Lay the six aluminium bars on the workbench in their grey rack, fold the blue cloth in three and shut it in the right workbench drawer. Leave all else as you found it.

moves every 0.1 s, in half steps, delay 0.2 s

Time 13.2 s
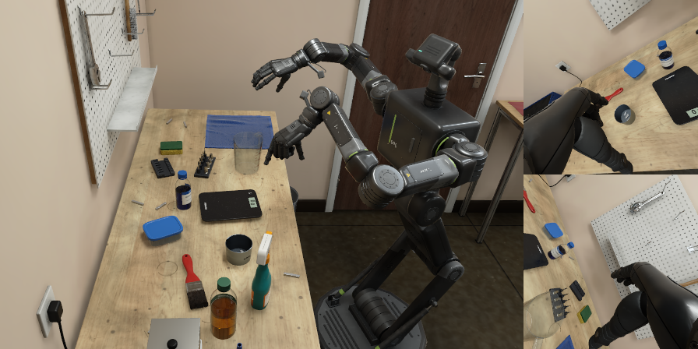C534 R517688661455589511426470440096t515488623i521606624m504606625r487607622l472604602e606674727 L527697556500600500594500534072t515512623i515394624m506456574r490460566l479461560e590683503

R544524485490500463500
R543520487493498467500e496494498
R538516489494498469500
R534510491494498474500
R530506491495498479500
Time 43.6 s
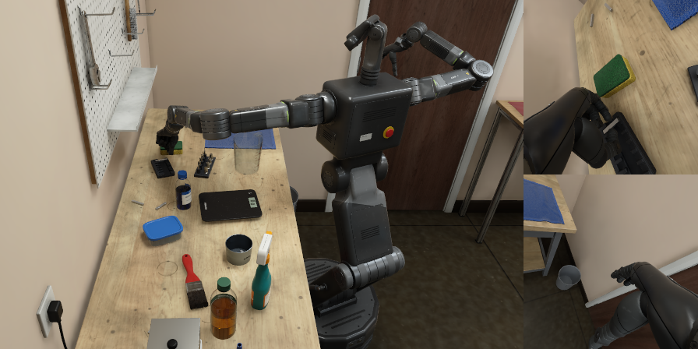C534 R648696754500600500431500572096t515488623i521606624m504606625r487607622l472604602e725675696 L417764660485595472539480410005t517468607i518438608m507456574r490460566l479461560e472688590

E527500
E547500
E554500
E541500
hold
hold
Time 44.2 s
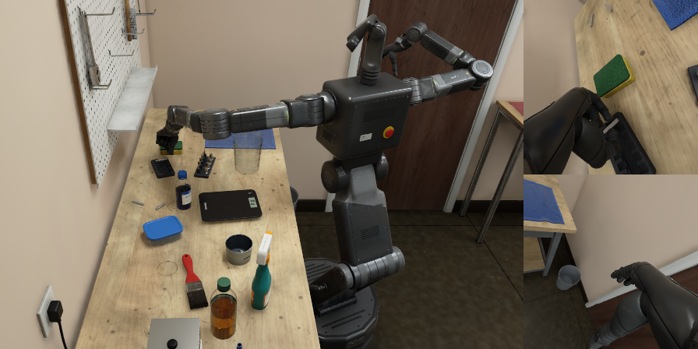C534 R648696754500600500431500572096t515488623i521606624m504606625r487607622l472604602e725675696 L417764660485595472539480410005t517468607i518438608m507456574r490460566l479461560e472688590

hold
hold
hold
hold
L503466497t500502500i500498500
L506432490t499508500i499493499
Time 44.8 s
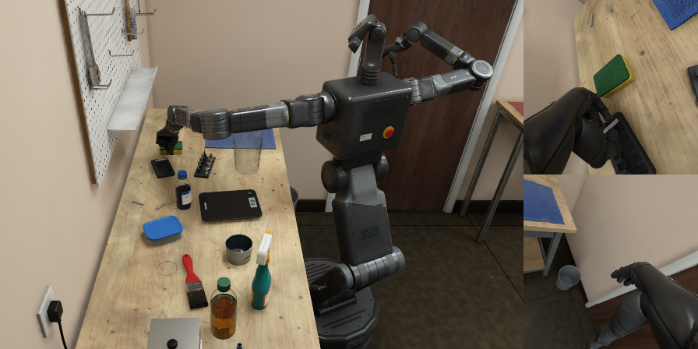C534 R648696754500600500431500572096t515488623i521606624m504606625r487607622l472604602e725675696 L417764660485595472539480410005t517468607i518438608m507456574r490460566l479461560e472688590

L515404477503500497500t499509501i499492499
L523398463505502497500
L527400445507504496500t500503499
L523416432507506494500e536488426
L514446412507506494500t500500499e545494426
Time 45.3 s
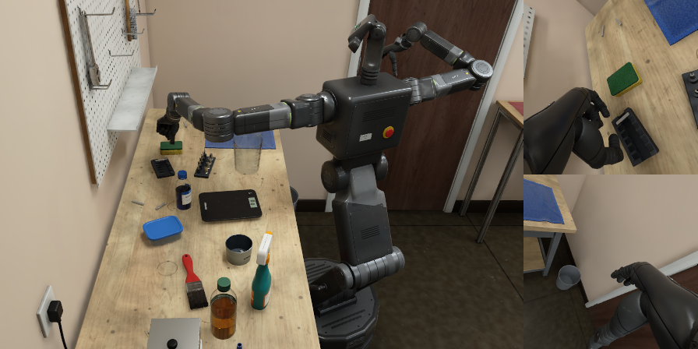C534 R648696755500600500431500572096t515488623i521606624m504606625r487607622l472604602e725675696 L421743653486596476538483409018t517476607i517430607m506456574r490460566l479461560e477683578

L505476395509504494500
L499502386509504494500
L494516384508504492500
L493522386508506492500
L492522386509506494500e544514455
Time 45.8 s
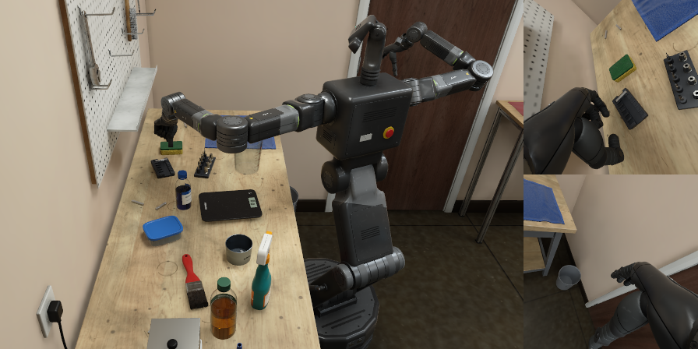C534 R648696754500600500431500572096t515488623i521606624m504606625r487607622l472604602e725675696 L422737631489598483533487407018t517476606i517430607m506456574r490460566l479461560e486681563

L492522386509506494500
L495522388509506494500
L495520388509506494500
L494524390509506494500
L489542406507504494500
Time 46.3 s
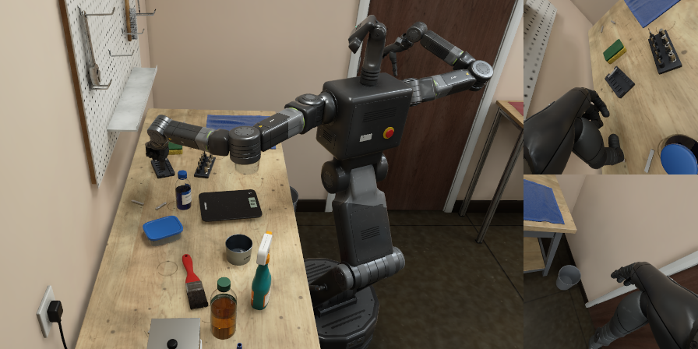C534 R648696754500600500431500572096t515488623i521606624m504606625r487607622l472604602e725675696 L421743599495600492527494404018t517476606i517430607m506456574r490460566l479461560e498685552

L485566429507504494500
L483586474505506495500
L482594511505506497500
L484584527503504497500
L491564519
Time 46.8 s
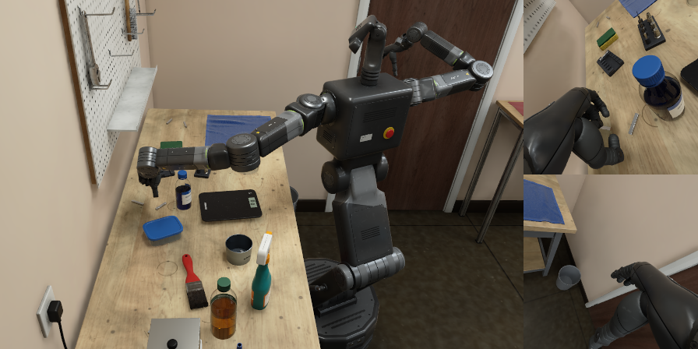C534 R648696754500600500431500572096t515488623i521606624m504606625r487607622l472604602e725675697 L418758585499600499523499403018t517476606i517430607m506456574r490460566l479461560e496691554

L497536511
L501512504
L502500501
hold
hold
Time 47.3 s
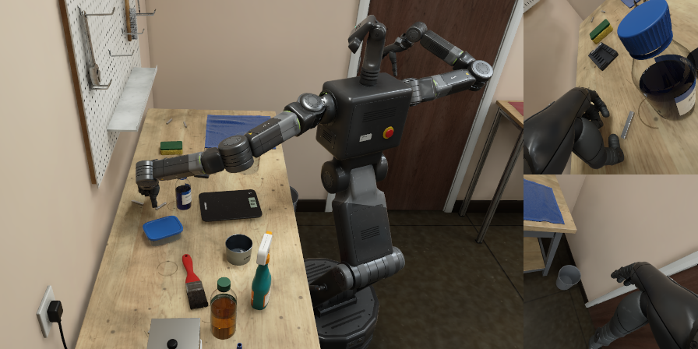C534 R648696754500600500431500572096t515488623i521606624m504606625r487607622l472604602e725675696 L416770588500600500522500403018t517476606i517430607m506456574r490460566l479461560e490697560

hold
hold
L501498504
L501498504
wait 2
L512508507500498500500
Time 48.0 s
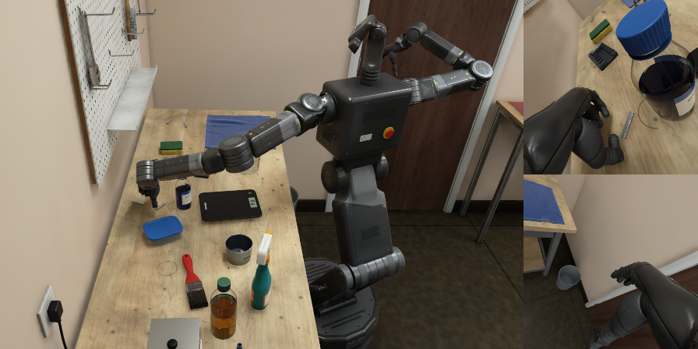C534 R648696754500600500431500572096t515488623i521606624m504606625r487607622l472604602e725675696 L416770588500600500523500403018t517476606i517430607m506456574r490460566l479461560e490697560

L525518508
L526522505501498502500
L518516504
L509514504
L505514505
L501514504
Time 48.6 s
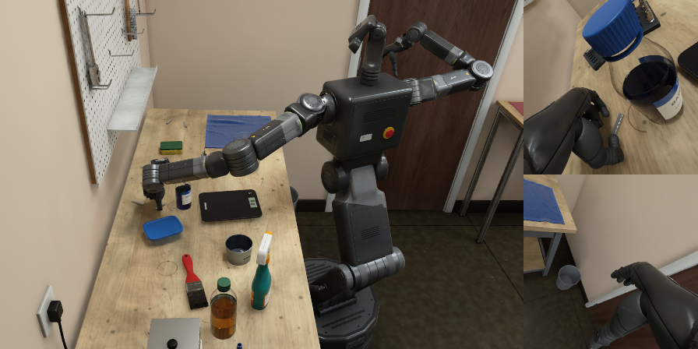C534 R648696754500600500431500572096t515488623i521606624m504606625r487607622l472604602e725675696 L421774589500600500524500403018t517476606i517430607m506456574r490460566l479461560e494698557

L501512502
hold
hold
L501498502
hold
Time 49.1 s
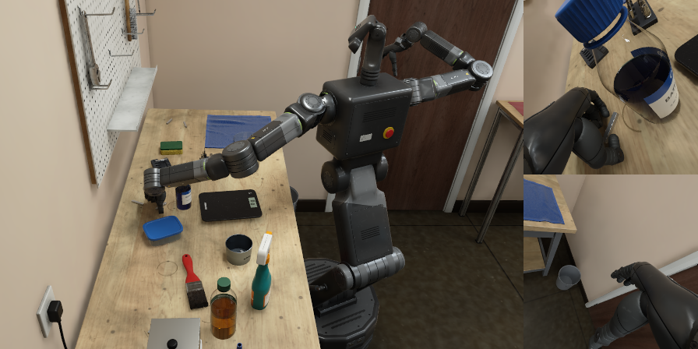C534 R647696754500600500431500572096t515488623i521606624m504606625r487607622l472604602e725675696 L421777589500600500524500403018t517476606i517430607m506456574r490460566l479461560e494700557

hold
L501500502t501495500i501505500
L501502502499500498500
hold
Li500504501
Lt500499500i500504501
Lt500498500i500504500
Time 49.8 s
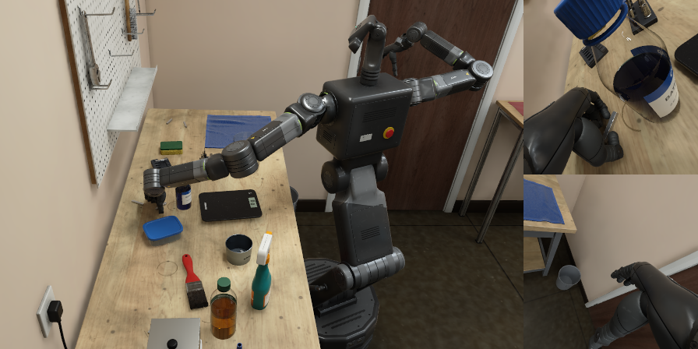C534 R648696754500600500431500572096t515488623i521606624m504606625r487607622l472604602e725675696 L421778589500600500524500403012t518472606i518435607m506456574r490460566l479461560e493700558

Lt500497500i501505500
Lt500496500i501505500
Lt500496500
Li500504500
Lt500497500i500504501
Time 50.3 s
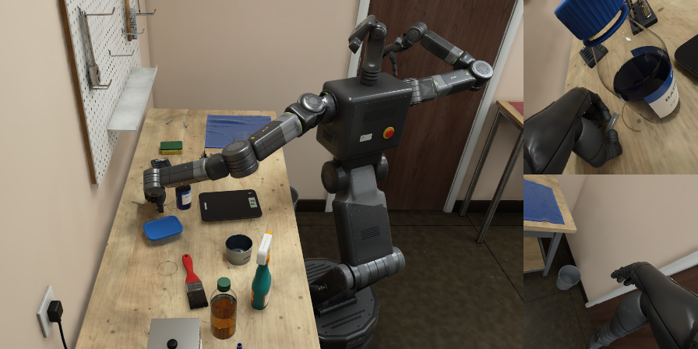C534 R648696754500600500431500572096t515488623i521606624m504606625r487607622l472604602e725675696 L421778589500600500524500403004t518468606i519442607m506456574r490460566l479461560e493700558

Lt500497500i500504501
Lt500501500i500500499
Lt500499498i500502498m500500498r500500499l500500499
Lt501497498i501503498m500500497r500500497l501500497
Lm500500497
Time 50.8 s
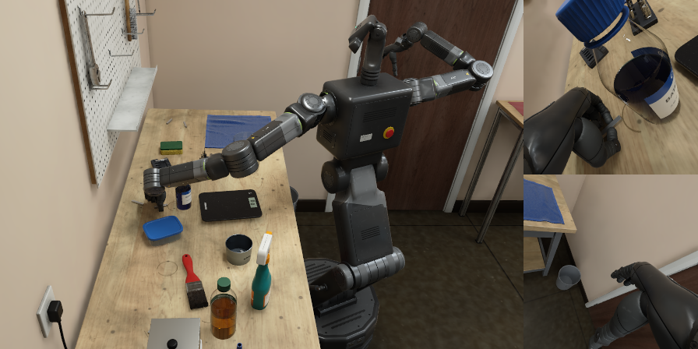C534 R648696754500600500431500572096t515488623i521606624m504606625r487607622l472604602e725675696 L421777589500600500524500403000t517466607i519444608m507456574r490460566l479461560e493700558

Lm500500497r500500497l501500497
Lt500496499m500500497r500500497l500500497
Li500503499m500500497
L501496502m500500497r499500497l500499498
L501486502m500500497
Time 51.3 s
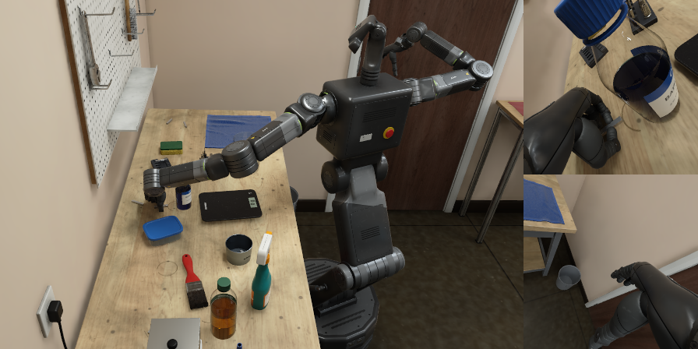C534 R648696754500600500431500572096t515488623i521606624m504606625r487607622l472604602e725675696 L421778589501600500524500403000t518465606i519445607m507456570r491460562l479461555e493700558

L499470504
L499450504m500499498r500499499l500499499
L502432506
L502420522
L501416543r500499499l500499499
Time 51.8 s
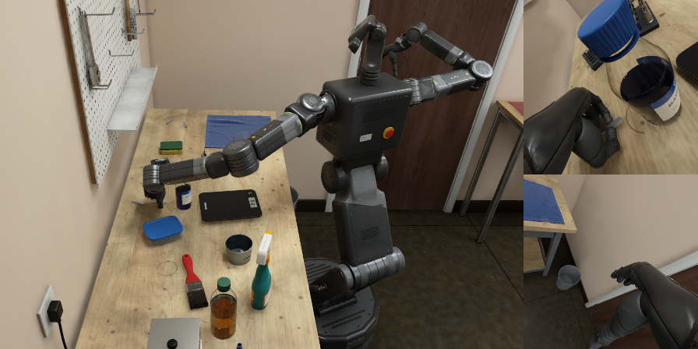C534 R647696754500600500431500572096t515488623i521606624m504606625r487607622l472604602e725675696 L421773589500600500524500403000t517465606i519445607m507456566r490460559l479460553e494698556

L503436574502498499500
L505460596503494497500
L505480611505492495500
L504488615504492493500
L503492613504492493500
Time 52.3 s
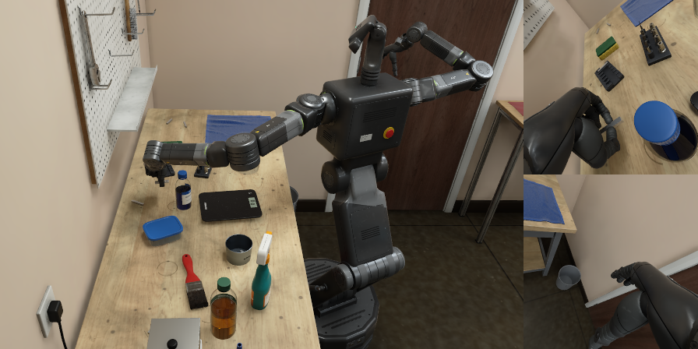C534 R648696754500600500431500572096t515488623i521606624m504606625r487607622l472604602e725675697 L422756604501600501526501404000t517465606i519445607m507455565r490458558l478458552e494690556

L503494611505492495500
L505494611507492494500
L505492612507492494500
L507490612505492495500
L510490609503494495500
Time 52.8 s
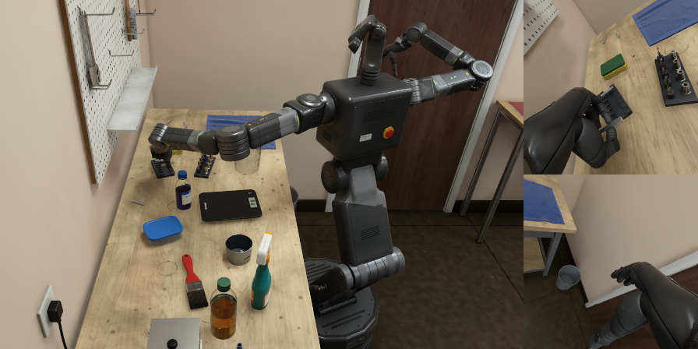C534 R647696754500600500431500572096t515488623i521606624m504606625r487607622l472604602e725675696 L423755630507600505532503405000t517465606i519445607m507455565r490458558l478458552e487688563

L519488603503496497500
L525484593503496497500
L528482575503496497500
L526486557
L515492531
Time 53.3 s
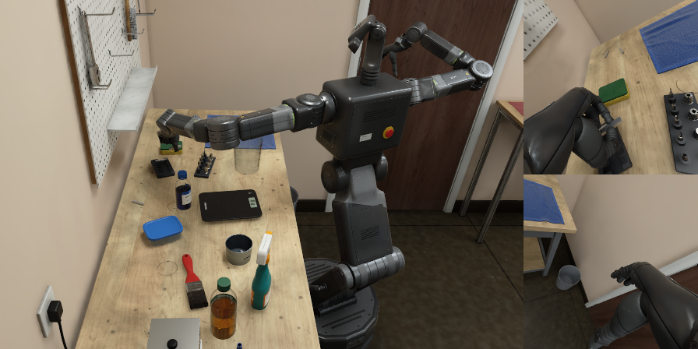C534 R647696754500600500431500572096t515488623i521606624m504606625r487607622l472604602e725675696 L427752657511599509537505407000t517465606i519445607m507455565r490458558l478458552e478686575

L506496513
hold
hold
hold
hold
L500498500
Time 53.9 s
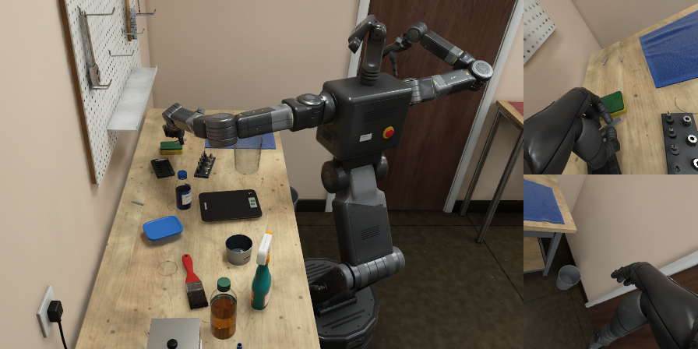C534 R648696754500600500431500572096t515488623i521606624m504606625r487607622l472604602e725675696 L430750663511599510538505408000t517465606i519445607m507455565r490458558l478458552e477685576

L500500500
L500500500
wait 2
B499501500
B492504498
B480510495
B471515493
B472515493
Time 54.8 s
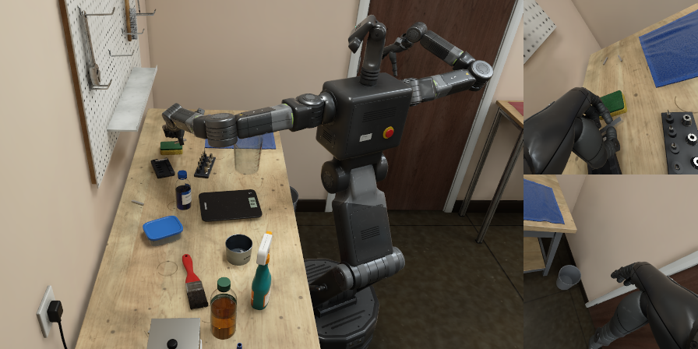C534 R648697753500600500431501572096t515488623i521606624m504606625r487607622l472604602e725675691 L429751662511599509538504407000t517465606i519445607m507455565r490458558l478458552e477685573

B483509496
hold
hold
hold
hold
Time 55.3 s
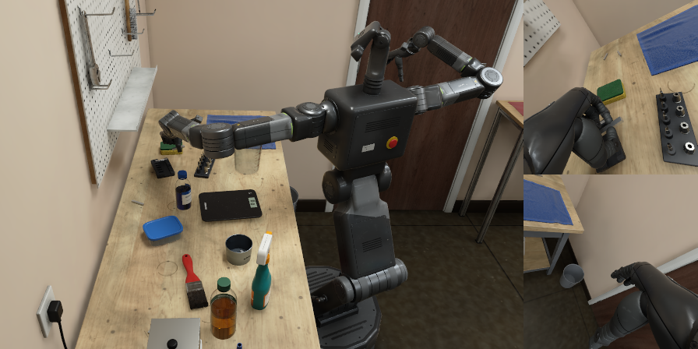C534 R649695738500600501432499573096t515488623i521606624m504606625r487607622l472604602e725676681 L429750651512599511536506407000t517465606i519445607m507455565r490458558l478458552e475685566

hold
hold
hold
hold
Lt502497498i501504498r500499499
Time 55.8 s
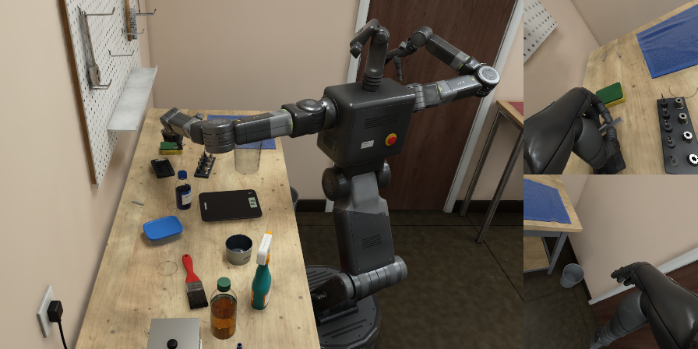C534 R650696740500600500432500573096t515488623i521606624m504606625r487607622l472604602e726675681 L430750653511599510536505407000t517465606i519445607m507455565r490458558l478458552e476685565

hold
hold
L484512502502498499500
L457532508503496497500
L432554515503494495500
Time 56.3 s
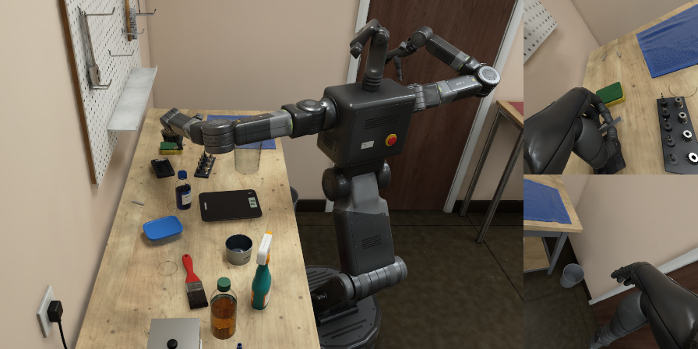C534 R650696741500600500432500573096t515488623i521606624m504606625r487607622l472604602e726675681 L429751653512599510536505407000t518465606i519446607m507455565r490457557l478458552e476685566

L415566522503494495500
L423568522503494497500
L442562517
L469544509
L490518503
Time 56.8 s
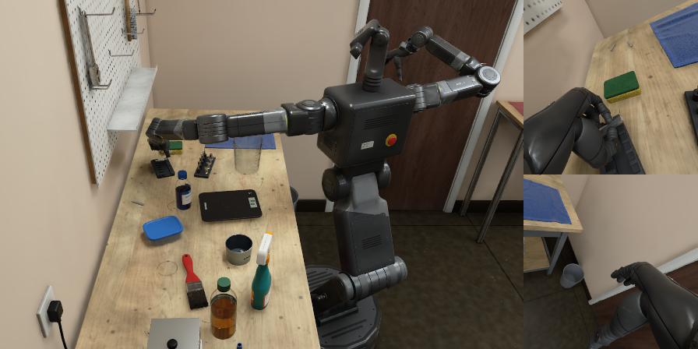C534 R649696740500600500432500573096t515488623i521606624m504606625r487607622l472604602e726675681 L413765657515598513541506409000t518465606i519446607m507455565r490457557l478458552e468689587

hold
hold
hold
hold
L500498500502500499500
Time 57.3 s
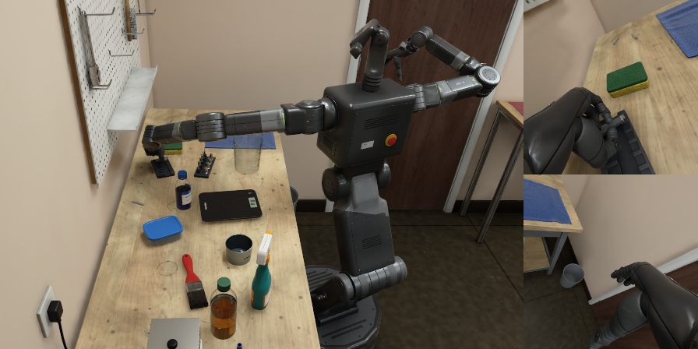C534 R649696740500600500432500573096t515488623i521606624m504606625r487607622l472604602e726675681 L410769658514598514541507409000t518465606i519446607m507455565r490457557l478458552e468691590

L498500501503504495500
L498500499505508490500
L500500500505508488500e500524523
L500500500504504491500
L502504499501502496500
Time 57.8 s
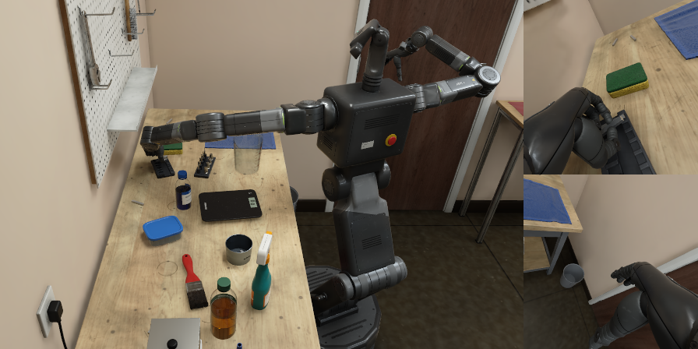C534 R649696740500600500432500573096t515488623i521606624m504606625r487607622l472604602e726675681 L410769658518597515539507408000t518465606i519446607m507455565r490457557l478458552e468692592

L501506502
L500508500
L500506500
L502506501e501512498
L502506501e499516498
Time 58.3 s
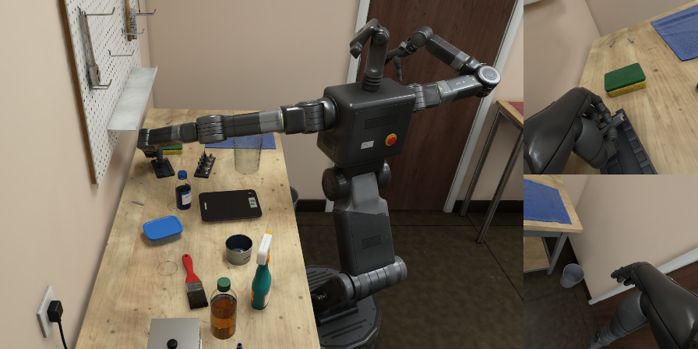C534 R649696740500600500432500573096t515488623i521606624m504606625r487607622l472604602e726674680 L410771657522596516537507407000t518465606i519446607m507455565r490457557l478458552e468696595

Lt500497499
hold
hold
hold
hold
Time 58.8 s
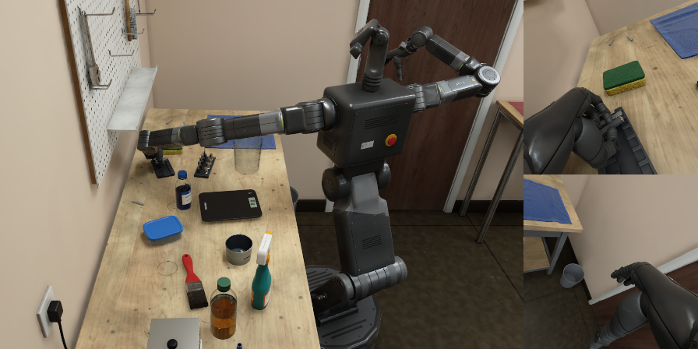C534 R649696740500600500432500573096t515488623i521606624m504606625r487607622l472604602e726675681 L410772657522596516537507407000t518465606i519446607m507455565r490457557l478458552e468698594

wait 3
Lt500498500i500502499
Lt501500500i500501500
L502496499t500501500i500499500
Lt500502500i500498500
Lt500503500i500497500
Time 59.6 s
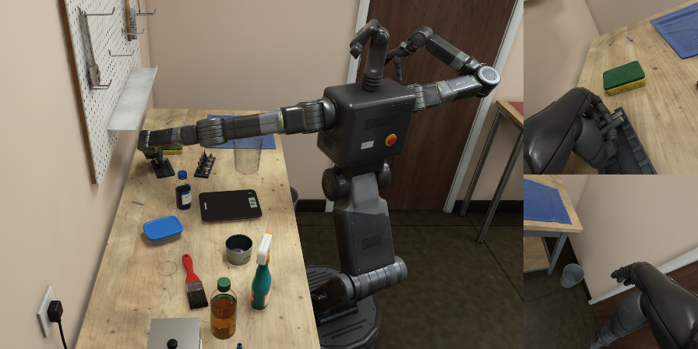C534 R649696740500600500432500573096t515488623i521606624m504606625r487607622l472604602e726675681 L410772657522596516537507407001t518466607i519446608m507455565r490457557l478458552e468698594

Li500497500
Li500496500m500501502r500501502l500500502
Lt500499500i499497500m500501505r500502503l501502503
Lm500501507r500503504l500501503
L501496502i499499500r500501506l501502503
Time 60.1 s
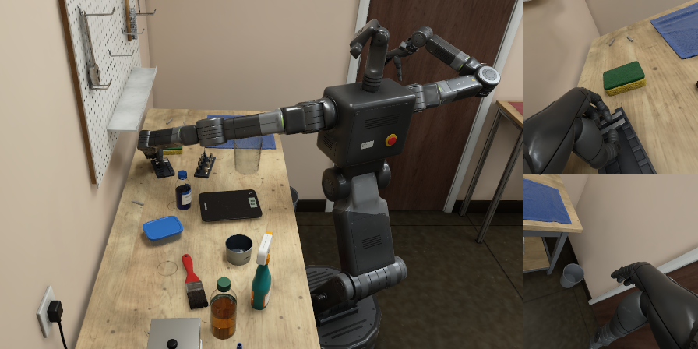C534 R649696740500600500432500573096t515488623i521606624m504606625r487607622l472604602e726675681 L410772657522596516537507407006t518469607i519441608m507456566r490458558l478459553e468697594

L501494502l501502503
L502490501m499500502l501501503
L513486501r500500502
L530478502m500500502
L551464504l500500501
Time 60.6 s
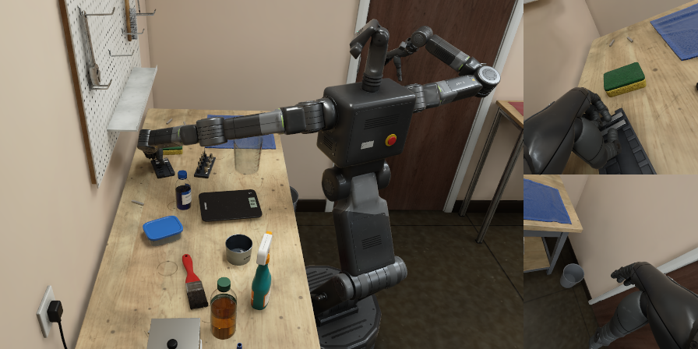C534 R649696740500600500432500573096t515488623i521606624m504606625r487607622l472604602e726675681 L411770657522596516537507407005t518468606i518439608m506457573r490460565l479461558e468696592

L572446504l500500501
L576424505l500500501
L562402505
L536392496
L512392476
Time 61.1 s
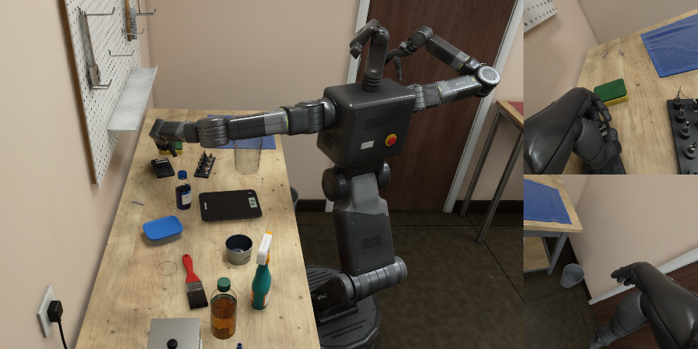C534 R650696740500600500432500573096t515488623i521606624m504606625r487607622l472604602e726675681 L426755658522596516537507407005t518468606i518439608m507457574r490460566l479461559e472686574

L497412447497504505500
L492448415493512519500
L492476394490518532500
L490492384488520539500
L492498384486522539500
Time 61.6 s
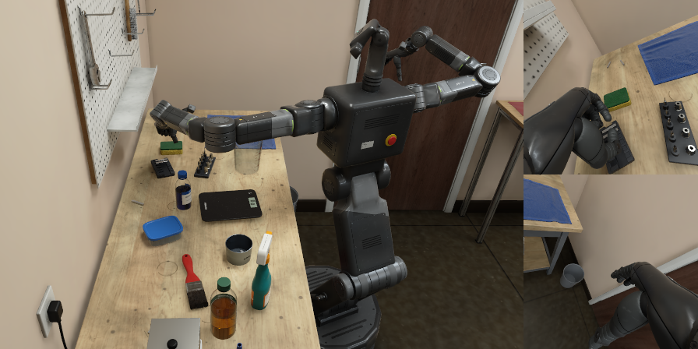C534 R649696740500600500432500573096t515488623i521606624m504606625r487607622l472604602e726675681 L426738645514598512532507406005t518468606i518439608m507457574r490460566l479461559e477682563

L492500384484522540500e557492432
L490500384486522539500
L488500387486520539500
L477500390488518537500
L458500398491518534500
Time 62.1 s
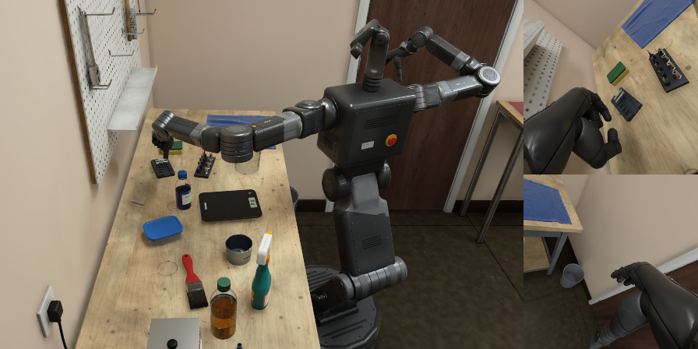C534 R650696740500600500432500573096t515488623i521606624m504606625r487607622l472604602e726675681 L422738615480598502512504401005t518468606i518439608m507457574r490460566l479461559e491679546

L445520418495514526500
L447554445497510520500
L456588471497506511500
L470606490
L464604498
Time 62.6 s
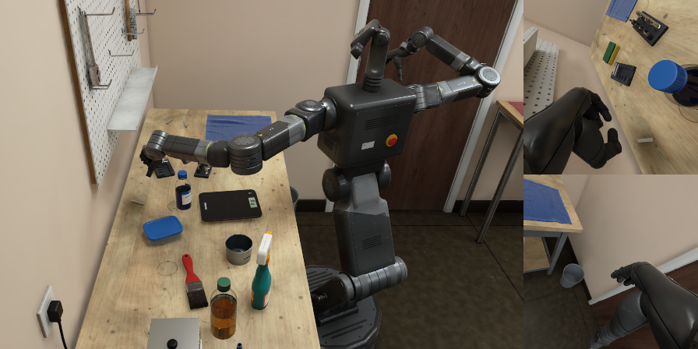C534 R650696740500600500432500573096t515488623i521606624m504606625r487607622l472604602e725675681 L411745593458591501500501400005t518468606i518439608m507457574r490460566l479461559e497684539

L443592498
L435564498
L450532500
L469514501
L477506500
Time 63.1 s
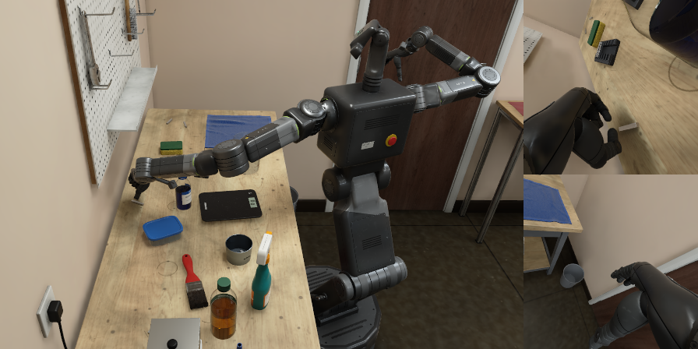C534 R649696740500600500432500573096t515488623i521606624m504606625r487607622l472604602e725675681 L398767592457590501499500400005t518468606i518439608m507457574r490460566l479461559e487695551

L477504498501500502500e488524524
L479506500e492540523
L488506501e498532515
Le498512507
hold
